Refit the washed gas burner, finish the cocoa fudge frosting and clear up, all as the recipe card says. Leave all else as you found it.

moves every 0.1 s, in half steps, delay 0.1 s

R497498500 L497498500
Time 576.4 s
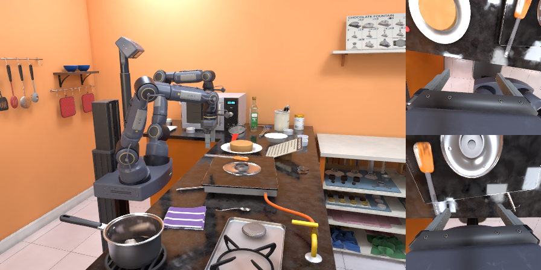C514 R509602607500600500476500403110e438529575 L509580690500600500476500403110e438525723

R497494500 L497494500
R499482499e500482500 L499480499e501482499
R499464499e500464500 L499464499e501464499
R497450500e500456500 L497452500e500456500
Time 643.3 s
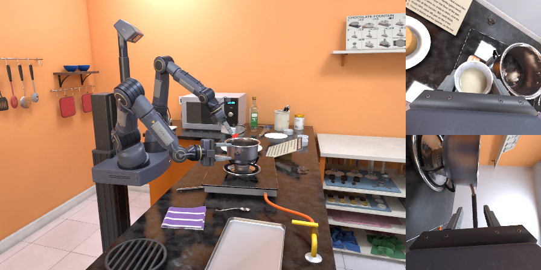C514 R530597562596507529503401515048e429528537 L536595639554584493509486401073e447503676

L478556590511480491500e472510448
L475562588511480491500
L469566585511478491500
L467568581511478491500
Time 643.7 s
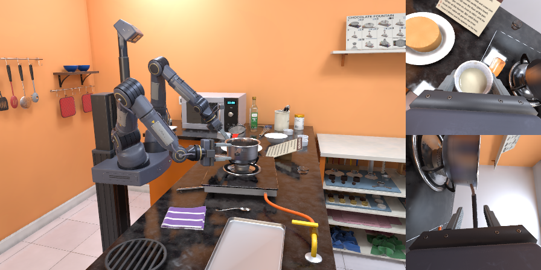C514 R530597562596507529503401515048e429528537 L531608658559580508523492403073e441506665

L465572574511480491500
L464576573511480491500
L465574568509480490500
L465576563508482491500
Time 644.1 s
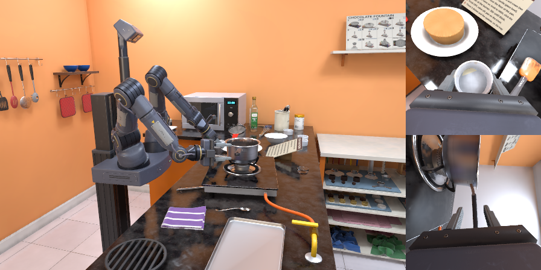C514 R530597562596507529503401515048e429528537 L524623674563574523537498407073e440518642

L474576547507488495500
L482572529504492498500
L491552513501496499500
L495534506
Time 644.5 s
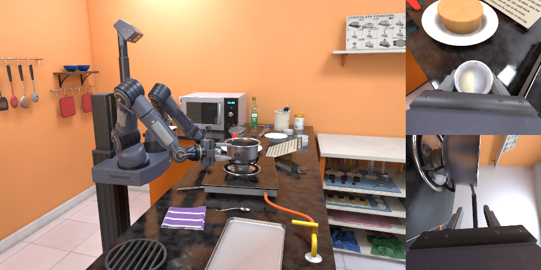C514 R530597562596507529503401515048e429528537 L520639682563571532545500411073e446539624

hold
L499504501
hold
hold
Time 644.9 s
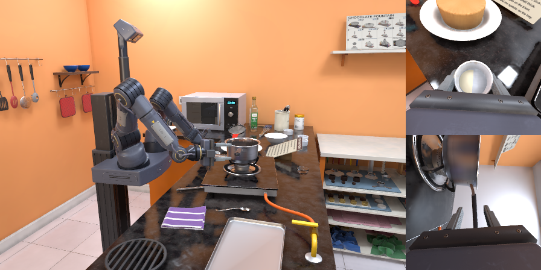C514 R529596562596507529503401515048e429528537 L520642682563570532545500411073e448545621

hold
hold
hold
hold
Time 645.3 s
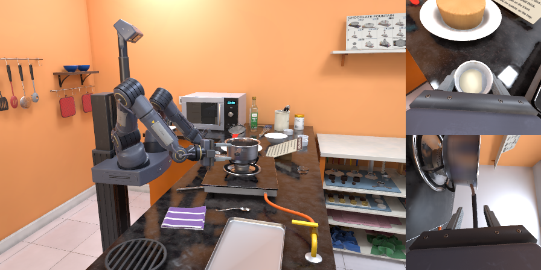C514 R530597562596507529503401515048e429528537 L520642682563570532545500411073e448545621

hold
hold
hold
R497498503500500500540 L499500501500500500515
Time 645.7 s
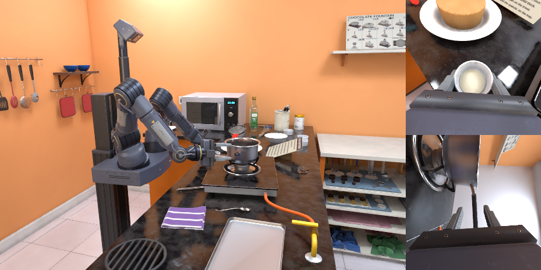C514 R530597562596507529503401515048e429528537 L520642682563570532545500411073e448545621

R497498503500500500540
R497498503500500500540
R500498503500500500540
hold
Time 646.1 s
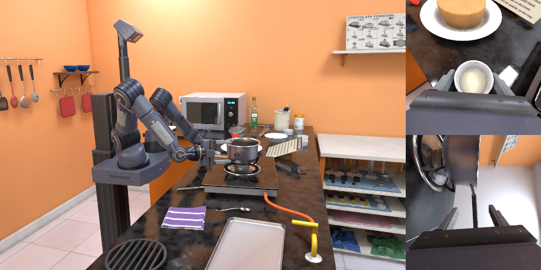C514 R529597562596507529503401515079e429528537 L519642682563570532545500411088e448545621

hold
hold
R497498503
R496498499 L499496501
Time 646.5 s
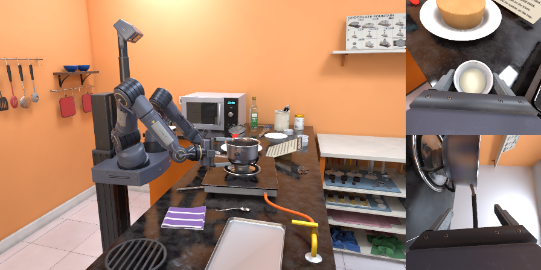C514 R530597562596507529503401515098e429528537 L519642682563570532545500411088e448545621

R492498488504504501500 L497482500
R486496474510510501500 L493462499
R475494453517518499500 L489438498
R467494438523524499500 L486420495
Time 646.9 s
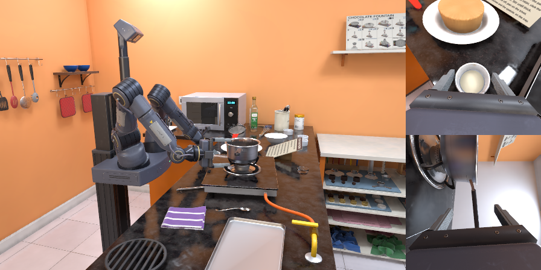C514 R528596558597506524504401509098e428528537 L519636682563571532545500411088e445540623

R464494430527528500500 L487410496
R464494427530528500500 L492410500
R464494427528528499500 L497428503
R465496428527526500500 L500454503
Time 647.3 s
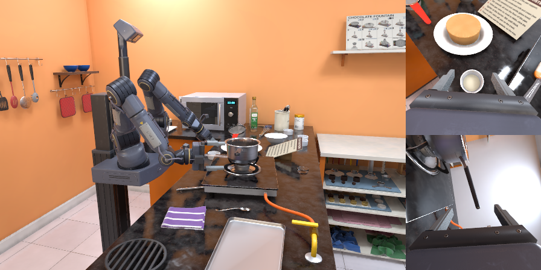C514 R520595542600503506503401488098e422527537 L517618681563571532545500411088e431523636

R464498430527526500500 L500478503
R461496427527528500500 L499492501
R460496428527528500500
R460496431527528500500
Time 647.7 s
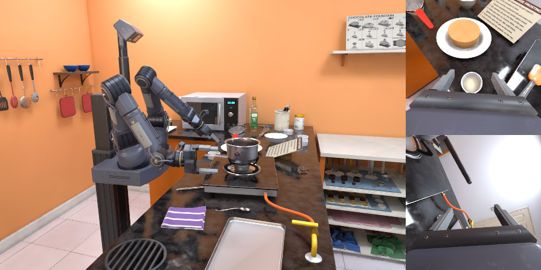C514 R512595526599504486499405468098e417525537 L517614681563571532545500411088e427519641

R460496431527528500500
R461498430527528500500
R460498428527526500500e476490508
R457498428527528500500
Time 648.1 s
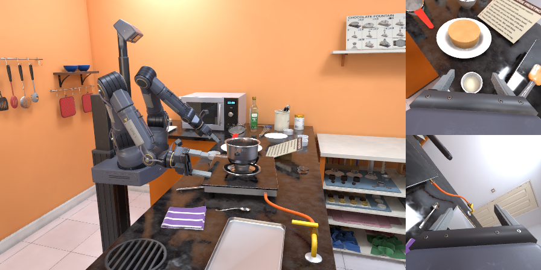C514 R504595511594509468491414450098e413522540 L517614681563571532545500411088e427519641

R457498431527528500500
R457498431527528500500
R456498430527528500500
R456500433527526500500
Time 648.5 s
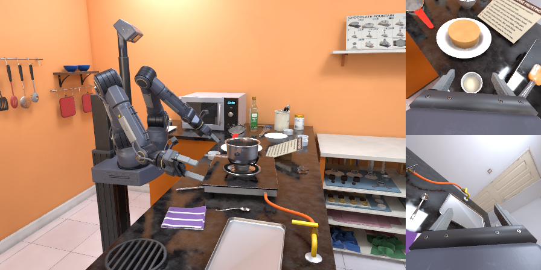C514 R495595496586517452480425437098e409519543 L517614681563570532545500411088e427519641

R454498431528528499500
R456500436527528500500
R456500433527528500500
R453500433527526500500
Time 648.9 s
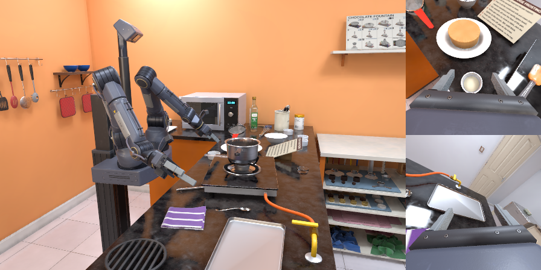C514 R486595481575527440466439428098e406517546 L517614681563570532545500411088e427519641

R453500436527526500500
R452500437527528500500
R450500439527528500500
R452500440527526500500
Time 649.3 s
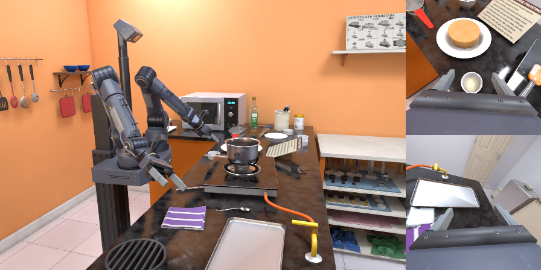C514 R476596466563540433451455426098e405516547 L517614681563570532545500411088e427519641

R449500440527526500500
R446500440527528500500
R446500443527528500500
R445500445527526500500
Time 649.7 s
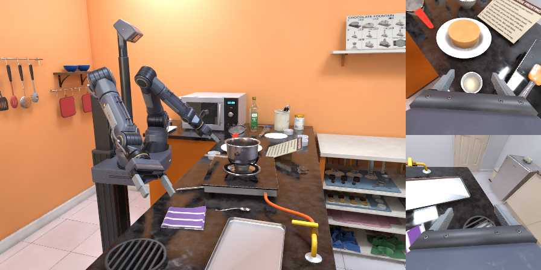C514 R465597453549554432436470429098e402517545 L517614681563571532545500411088e427519641

R442500448527526500500e473526476
R442500448527528500500e489524476
R447500449527526500500
R442502448527526500500
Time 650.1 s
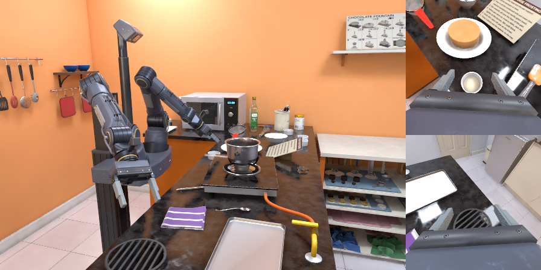C514 R454597441536568436423483439098e396523540 L517614681563571532545500411088e427519641

R444500449527526500500
R444500449527528500500
R444500452526528502500
R447500454526526502500
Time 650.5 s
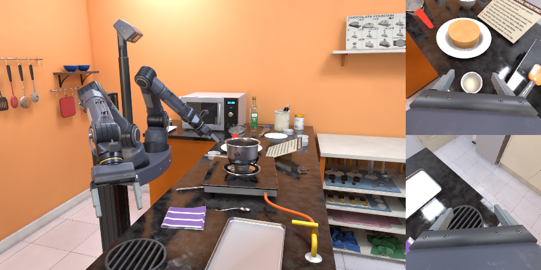C514 R442598429524580445412495453098e396530533 L517614681563571532545500411088e427519641

R460498467518518501500
R472498480511512499500
R485496492506506500500
hold
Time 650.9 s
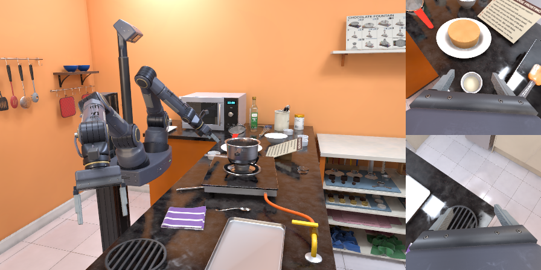C514 R434598423518587453407500464098e399540525 L517614681563571532545500411088e427519641

hold
hold
hold
hold
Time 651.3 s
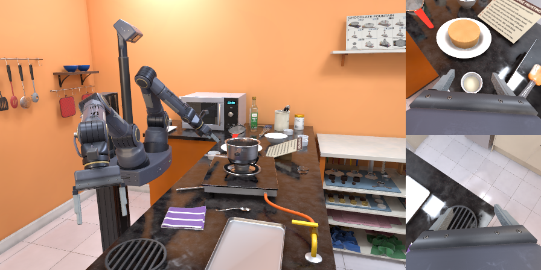C514 R434598423518587454407500464098e400541525 L517614681563571532545500411088e427519641

R499496504 L500500503
hold
hold
hold
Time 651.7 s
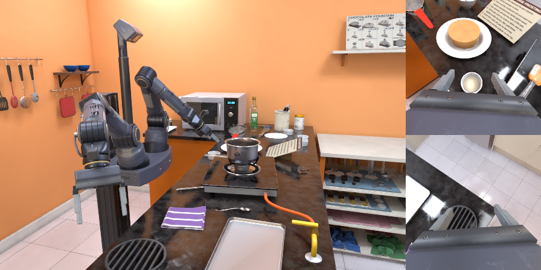C514 R434598423518587453407500464098e400540525 L517614681563570532545500411088e427519641

B500502503
B501508512
L500500503 B503515524
B504523535
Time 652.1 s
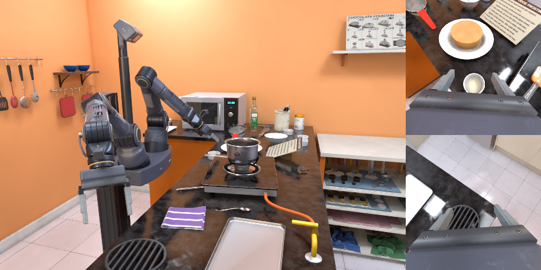C514 R440598425519587454408500462098e402540526 L517614685563570534547500412088e428519643

B504530546
B504537556
B505541563
B505546571
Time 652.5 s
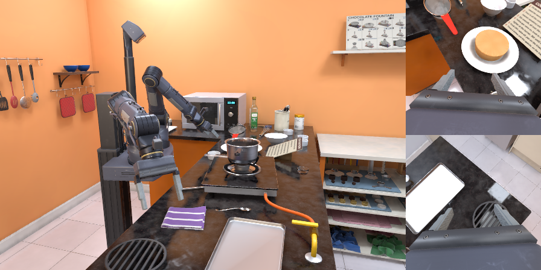C514 R477598445526587457414500449098e422540538 L515614714557570542559500420088e433519657

R499496504 B505549574
B505551577
B505551579
B505551579
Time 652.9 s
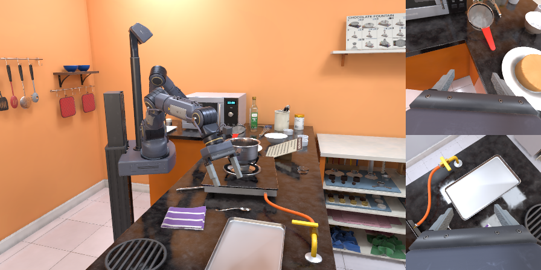C514 R526598487534587464428500431098e452540564 L505614757546571554576500435088e437519682

L497498500 B505550577
B505546571
B505541564
B505538558
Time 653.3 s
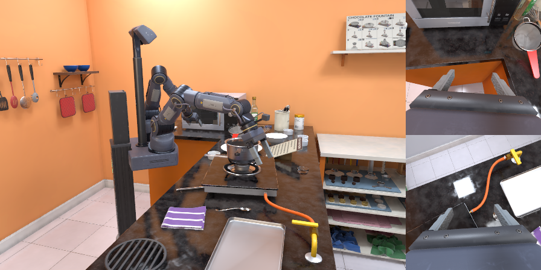C514 R565598537541587472444500417098e476540596 L485614796533571563588500453088e435519709

B504531548
B503524538
B502516526
B502509514
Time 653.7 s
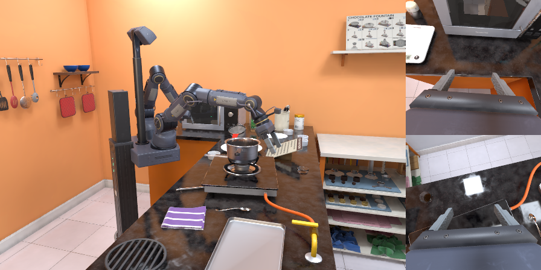C514 R583598571545587478456500410098e488540621 L469614817525571566594500465088e430519725

B502503507
B504499510
B507496521
B512495534
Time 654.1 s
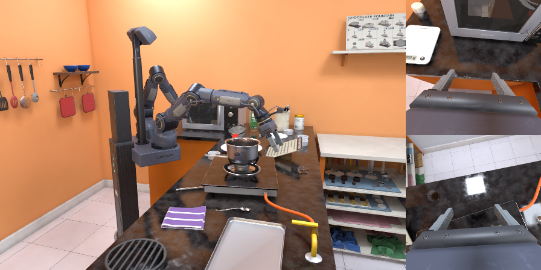C514 R588598578546587480459500409098e491540626 L466614820522570567595500468088e430519728

B516494545
B519493554
B521492562
B524491570
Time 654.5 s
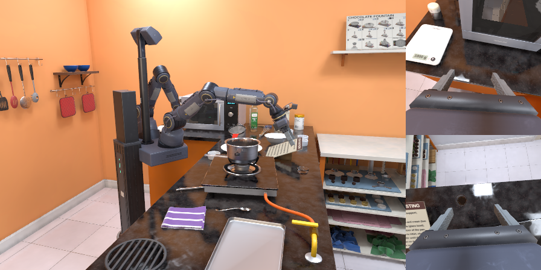C514 R614598606548587486473500404098e509540638 L458614828513570570598500482088e435519732

B526491574
B527491578
B527491579
B528490579
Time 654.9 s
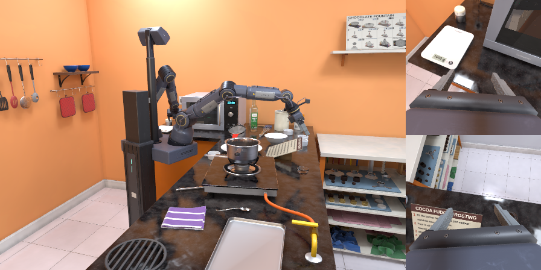C514 R645598658550587497495500400098e535540664 L444614840497571571600500504088e443519740

B527491576
B525491572
B523492567
B520493559
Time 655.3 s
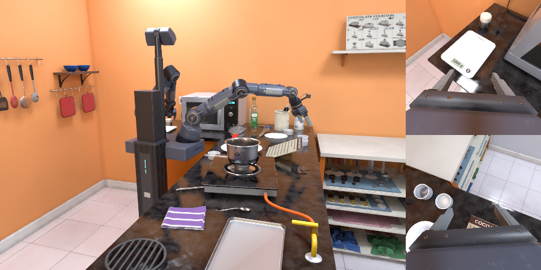C514 R664598715549587508517500401098e556540697 L428614847481571568596500526088e448519750

B517494550
B514495540
B510496528
B505498516
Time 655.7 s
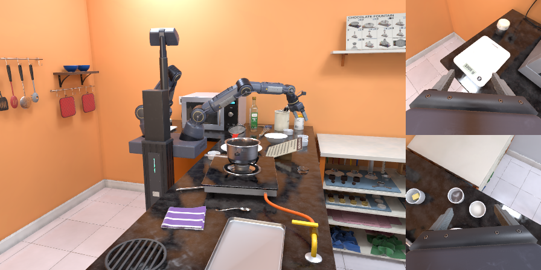C514 R669598752548587515530500405098e565540722 L417614850472571565592500539088e451519758

hold
hold
hold
hold
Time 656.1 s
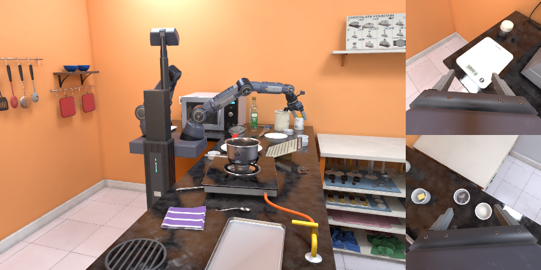C514 R669598756547587516532500405098e566540726 L415614850471570565591500541088e451519759

hold
hold
hold
R497508494
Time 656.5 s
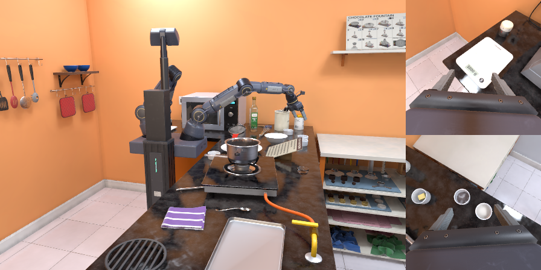C514 R669598756547587516532500405098e566540726 L415614850471570565591500541088e451519759

R499522489
R500542479500502500500
R501558472500504500500
R503568467500504500500
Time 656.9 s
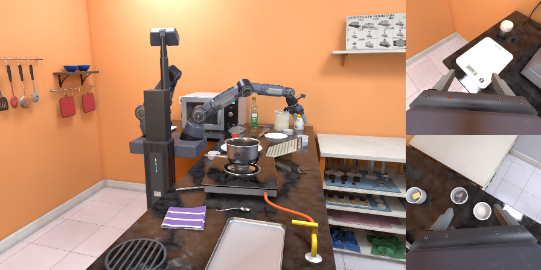C514 R670605753547587515531500405098e567541725 L415614850471571565591500541088e451519759

R503564470501504499500
R500552476
R498528485
R497512492
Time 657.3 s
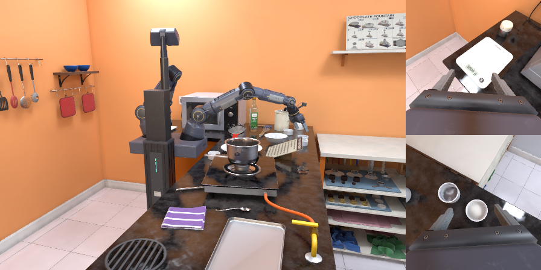C514 R671617748548586515529500404098e569546722 L416614850471570565591500541088e451519759

hold
hold
hold
hold
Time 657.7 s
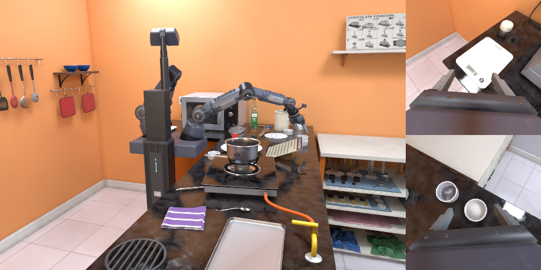C514 R671619747548586515529500404098e569546721 L415614850471571565591500541088e451519759

R499512499
R498530496
R498554496
R498570493
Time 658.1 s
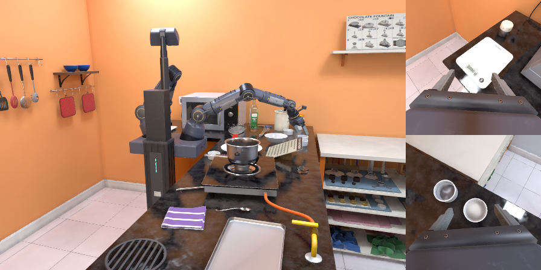C514 R671623747548586515529500404098e569548721 L415614850471571565591500541088e451519759

R500566497
R501552499
R503538500
R503528500
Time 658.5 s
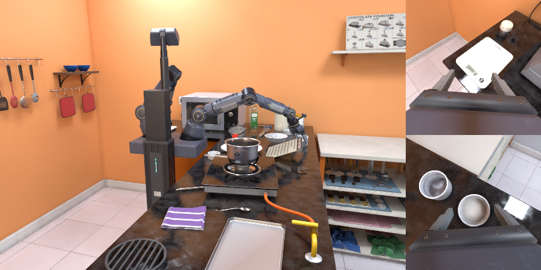C514 R671637746548587515529500404098e572554721 L416614850471570565591500541088e451519759

R500514500
R499502499
hold
hold
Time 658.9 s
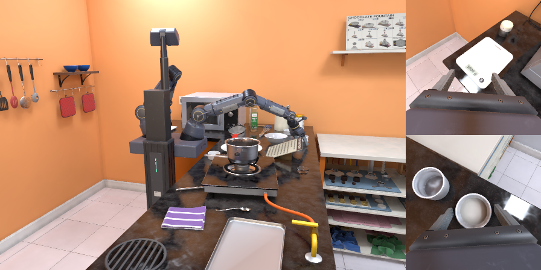C514 R672640746548586515529500404098e574557721 L415614850471571565591500541088e451519759

hold
R497498500500502500494
hold
hold
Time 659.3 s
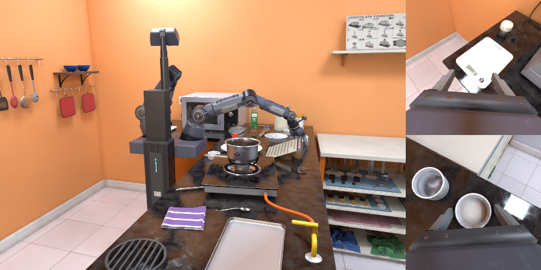C514 R672640746548587514528500404098e574557722 L416614850471570565591500541088e451519759

hold
R499496499500498500494
hold
R499498499500500500494
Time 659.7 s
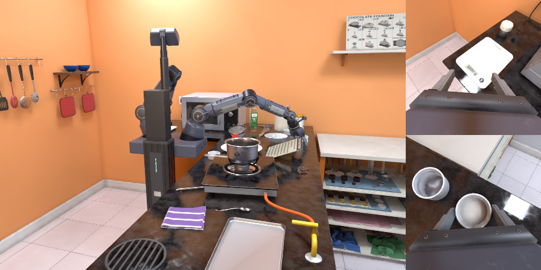C514 R672640746548587514529500404086e574557722 L415614850471570565591500541088e451519759

R497498500
R497498500500500500494
hold
R499496499500500500494
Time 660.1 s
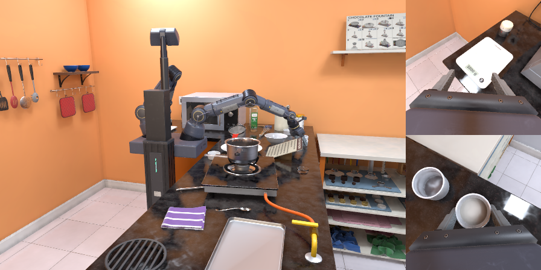C514 R672640746548587514529500404074e574558722 L415614850471570565591500541088e451519759

hold
R497496500500500500494
hold
hold
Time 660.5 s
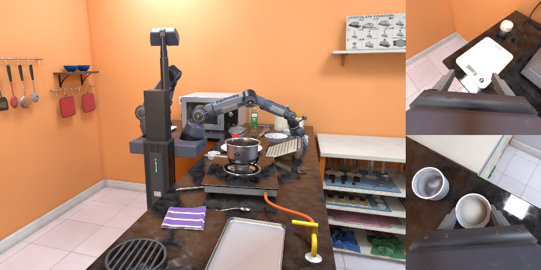C514 R672640746547587514529500404073e574558722 L416614850471570565591500541088e451519759

hold
hold
Le493494502
hold
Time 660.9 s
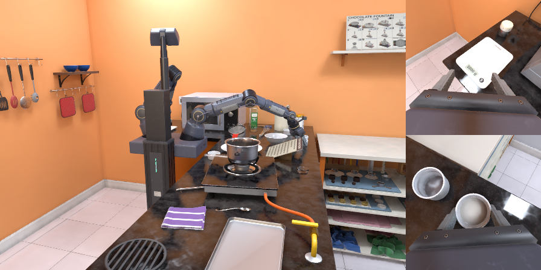C514 R672640747547587514529500404073e574558722 L416614850471570565591500541088e451519759

R497494497 L497496500
R499478499 L499482499e474482493
R496460502 L499464499
R489438509500496500500e487470494 L497434500
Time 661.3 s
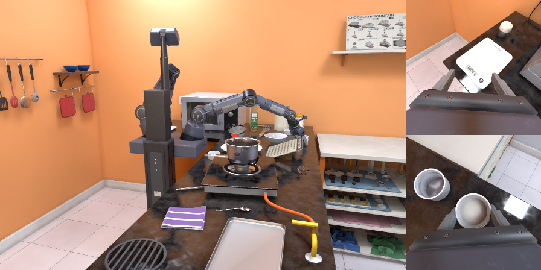C514 R672637746547587514529500404073e573557722 L416612850471571564591501541088e448517759

R480428522500490500500e483462492 L496412499
R465426541500482500500 L497398497e386458448
R453430560500472500500 L497396497e393472451
R444432571500468500500 L499396499
